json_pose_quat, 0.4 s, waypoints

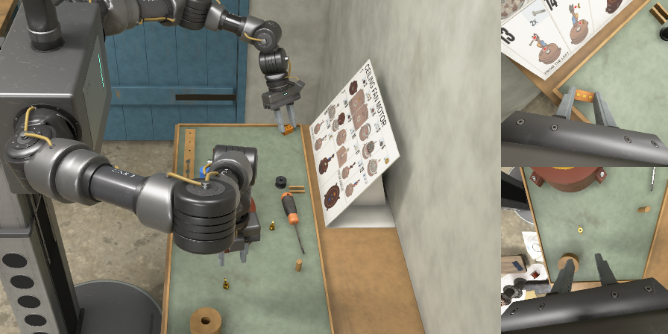R 436 -254 169, 0 0 -100, 98 19 0, 39. L 618 369 38, 24 -37 -90, -83 -55 0, 33. Base. Camera 405 -1148 1294, 5 73 -69, 100 -4 4
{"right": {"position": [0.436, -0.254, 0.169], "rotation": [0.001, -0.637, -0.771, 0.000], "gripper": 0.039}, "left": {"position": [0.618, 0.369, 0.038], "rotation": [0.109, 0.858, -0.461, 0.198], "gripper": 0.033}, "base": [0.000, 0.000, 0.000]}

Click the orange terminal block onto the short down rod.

{"left": {"position": [0.617, 0.366, 0.057], "rotation": [0.105, 0.851, -0.476, 0.195], "gripper": 0.029}}
